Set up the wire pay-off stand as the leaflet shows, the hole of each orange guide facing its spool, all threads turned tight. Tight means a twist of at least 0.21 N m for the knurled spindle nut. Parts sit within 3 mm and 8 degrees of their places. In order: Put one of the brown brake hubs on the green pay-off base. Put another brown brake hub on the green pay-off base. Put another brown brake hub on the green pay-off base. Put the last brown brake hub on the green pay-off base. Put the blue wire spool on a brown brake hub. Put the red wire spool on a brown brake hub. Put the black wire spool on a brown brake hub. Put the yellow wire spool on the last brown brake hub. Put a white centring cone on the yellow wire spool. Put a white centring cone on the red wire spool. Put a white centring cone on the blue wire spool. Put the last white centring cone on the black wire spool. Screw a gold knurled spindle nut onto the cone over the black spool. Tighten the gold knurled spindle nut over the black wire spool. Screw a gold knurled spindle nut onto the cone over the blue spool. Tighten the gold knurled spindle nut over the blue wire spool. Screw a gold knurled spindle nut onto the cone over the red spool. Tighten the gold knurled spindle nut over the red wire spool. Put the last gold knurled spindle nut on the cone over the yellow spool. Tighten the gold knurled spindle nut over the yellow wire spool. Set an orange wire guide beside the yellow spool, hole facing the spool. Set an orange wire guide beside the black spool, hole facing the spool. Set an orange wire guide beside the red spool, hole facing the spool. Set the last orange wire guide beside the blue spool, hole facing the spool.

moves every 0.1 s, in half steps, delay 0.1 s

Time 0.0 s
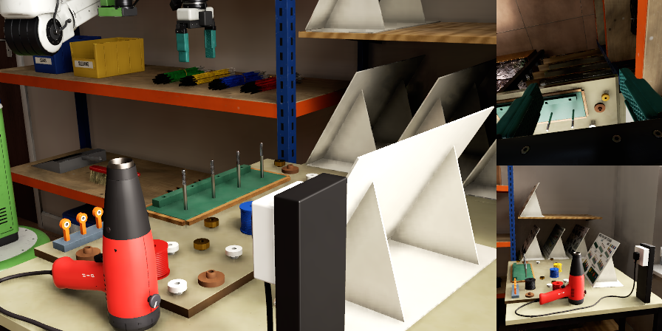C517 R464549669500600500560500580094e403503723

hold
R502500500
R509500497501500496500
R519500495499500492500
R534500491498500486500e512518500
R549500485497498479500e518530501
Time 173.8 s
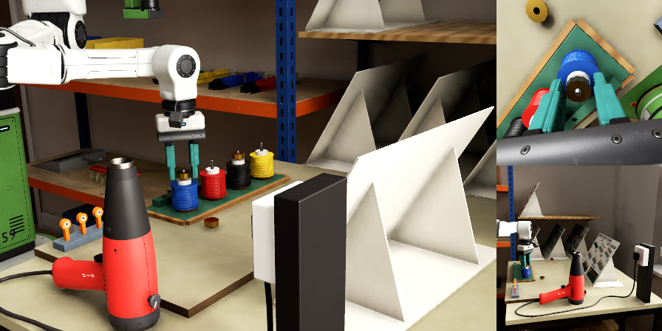C517 R463598562500600500405500468036e383531529

R500498502500390500500
R500498500500428498500
hold
hold
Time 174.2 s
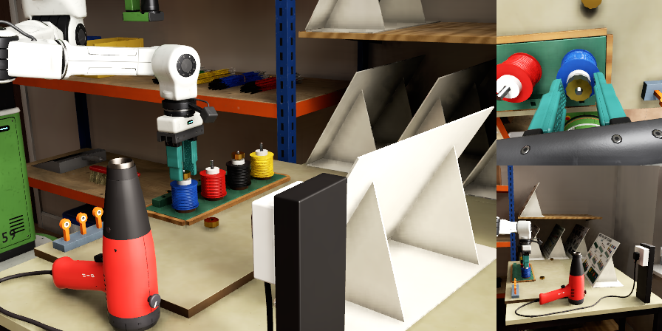C517 R463598562500600500450500413036e384528529

hold
R500500500500500500464
hold
hold
hold
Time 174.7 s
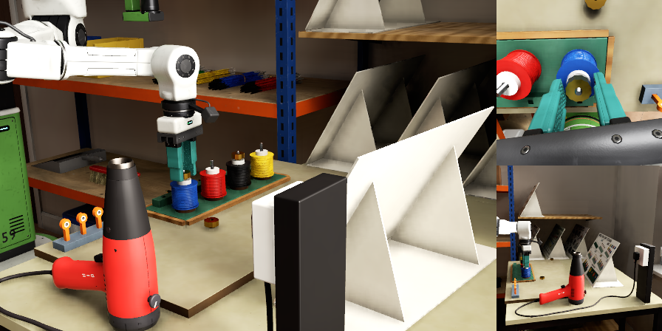C517 R463598562500600500452500412034e383529529

hold
hold
R500498500500526500500
R500498500500570502500e502500500
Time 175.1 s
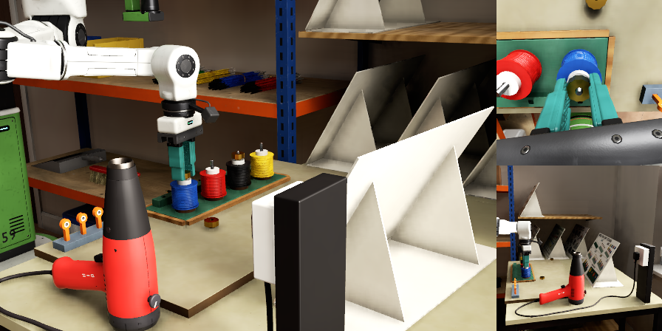C517 R463598562501600500452500412026e383529529

R500498500500604502500
R500498498500614500500
R498498498500616500500e500510500
R498498498500616500500
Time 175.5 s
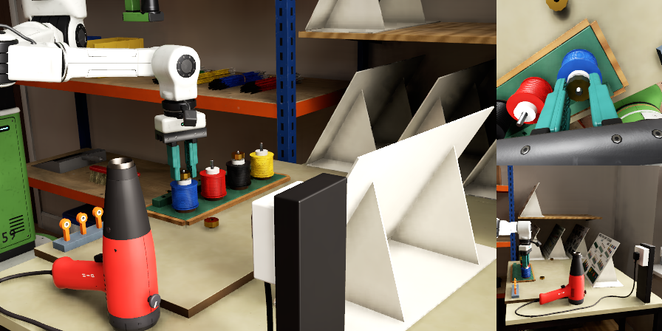C517 R463598562500600500409500458026e384531529

R498498498500616500500
R498498498500616500500
R498498498502618500500
R498498500502618500500e496512501
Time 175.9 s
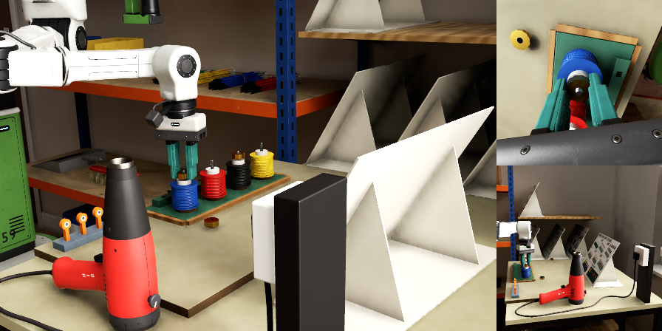C517 R463598562500600500408500540026e383534529

R498498500500616500500
R498500500500616502500
R496498499500616502500e500516502
R496498499500616500500
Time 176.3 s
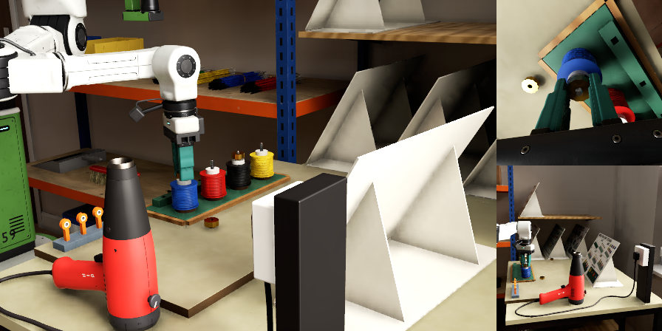C517 R463598562500600500470500595026e383537530

R496500499502616500500e498510502
R498500500502616500500
R498500500502616502500
R498500500502618502500
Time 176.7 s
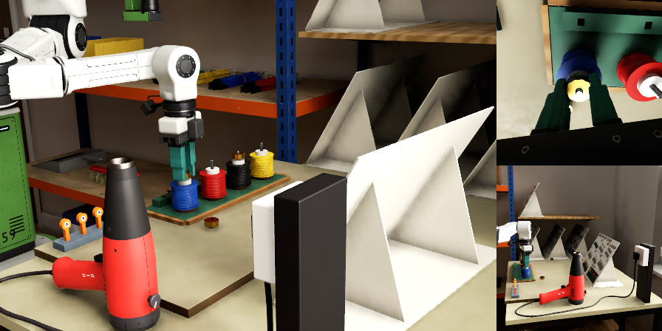C517 R463598562501600500551500586026e383540530

R498500500500618500500e498516502
R498500500500620500500
R498500500500594500500
R498500500500548500500
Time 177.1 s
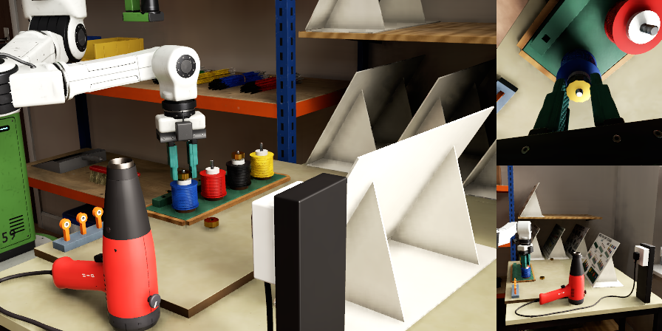C517 R463598562500600500598500519028e383544530

R498500500
hold
hold
R498500500500500500518
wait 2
